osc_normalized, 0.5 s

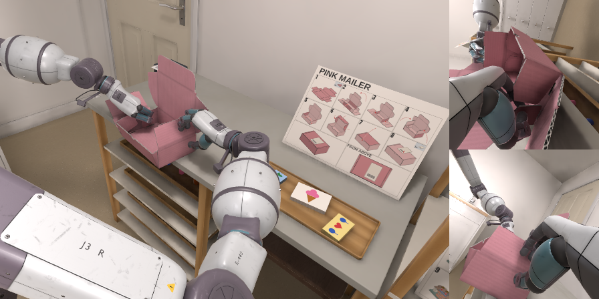R 686 -115 101, 6 72 -70, 8 69 72, 37, tips 21 29 154, 29 86 154, 5 87 154. L 723 124 39, 70 -11 -70, 9 99 -7, 0, tips 23 -46 133, 28 -64 136, 9 -56 78. Base. Camera 135 -665 641, 64 47 -60, 64 -76 9

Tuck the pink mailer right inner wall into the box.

[0.008, 0.102, -0.137, -0.005, -0.001, 0.000, 0.37, 0.000, 0.000, 0.000, 0.006, -0.002, -0.003, 0.007, -0.002, -0.001, 0.000, 0.000, 0.000, 0.000, 0.000, 0.000, 1.00, 0.000, 0.000, 0.000, 0.000, 0.000, 0.000, 0.000, 0.000, 0.000, 0.000, 0.000, 0.000]
